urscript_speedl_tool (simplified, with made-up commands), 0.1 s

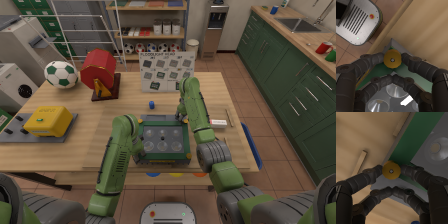R 96 661 471, 0 100 0, -85 0 -52, 22, tips 19 -19 147, 18 18 147, -18 6 142, -18 -6 142. L -150 660 259, 0 100 0, -60 0 80, 21, tips 19 19 146, 18 -18 146, -18 -5 142, -18 7 142. Base. Head 0 52. Camera 781, 0 78 62, 100 0 0

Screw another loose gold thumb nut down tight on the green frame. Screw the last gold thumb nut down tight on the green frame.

right: speedl(in_tool([0.013, -0.038, 0.000, 0.01, 0.00, 2.15]), a=5)
right: rq_move(243)
right: set_thumb([0.000, 0.000, 0.000])
right: set_index([0.000, 0.000, 0.000])
right: set_middle([0.000, 0.000, 0.000])
right: set_ring([0.000, 0.000, 0.000])
left: speedl(in_tool([0.013, -0.044, 0.001, -0.01, 0.08, 2.11]), a=5)
left: rq_move(243)
left: set_thumb([0.000, 0.000, 0.000])
left: set_index([0.000, -0.014, 0.012])
left: set_middle([0.000, 0.000, 0.000])
left: set_ring([0.000, 0.011, 0.011])
set_base([0.000, 0.000, 0.00])
set_head([0.00, 0.00])
